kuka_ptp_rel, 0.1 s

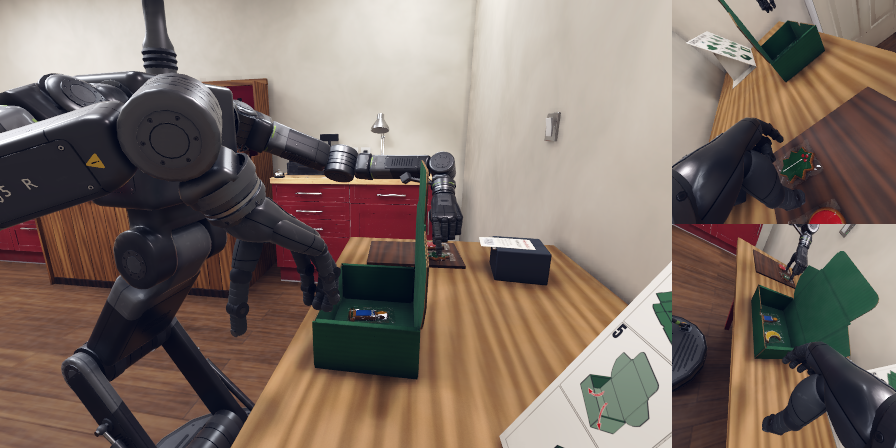R joints 38 66 -28 107 93 -78 -34, 411 -307 997, -3 -5 -100, 45 89 -6, 84, tips 15 -3 124, 21 96 126, 4 97 125, -13 96 122, -27 94 107. L joints 60 38 -49 52 95 -82 -78, 558 292 894, 0 0 -100, -16 99 0, 54, tips 16 0 124, 15 -94 125, 6 -43 74, -10 -40 66, -21 -39 59. Torso joints 341. Base. Camera 592 -624 1189, -32 91 -25, 95 32 -2

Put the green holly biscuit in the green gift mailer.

R: PTP_REL {A1 0.04, A2 -0.05, A3 -0.02, A4 -0.05, A5 -0.02, A6 -0.03, A7 -0.01}
R: GRIP(84.1)
L: PTP_REL {A1 -0.07, A2 -0.71, A3 0.00, A4 -1.58, A5 -0.18, A6 0.28, A7 -1.11}
L: GRIP(43.9)
L: SET_thumb({thumb_x 0.0, thumb_y -2.7, thumb_z -3.5})
L: SET_index({index_x 0.0, index_y 1.8, index_z -2.0})
